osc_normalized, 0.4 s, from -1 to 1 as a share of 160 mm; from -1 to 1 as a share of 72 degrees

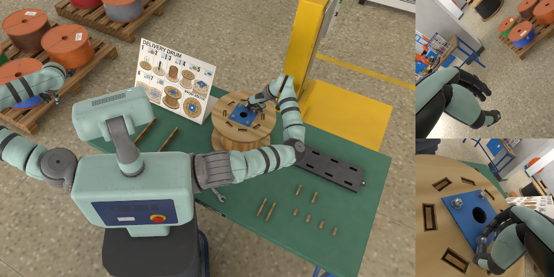R 435 -421 194, 0 0 -100, 26 97 0, 5, tips 12 27 90, 15 50 93, 5 38 53. L 397 376 349, 0 0 -100, -41 -91 0, 27, tips 13 -20 104, 18 -59 105, 3 -59 105. Base. Camera -466 -208 1289, 57 -1 -82, -3 -100 -1

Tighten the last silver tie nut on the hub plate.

[0.003, 0.001, -0.003, 0.002, 0.001, 0.164, 0.85, 0.012, 0.012, -0.002, 0.000, -0.003, -0.010, 0.000, -0.013, 0.063, 0.006, -0.003, -0.001, 0.000, 0.000, 0.000, 0.34, 0.000, 0.000, 0.000, 0.000, 0.000, 0.000, 0.000, 0.000, 0.000, 0.000, 0.000, 0.000]
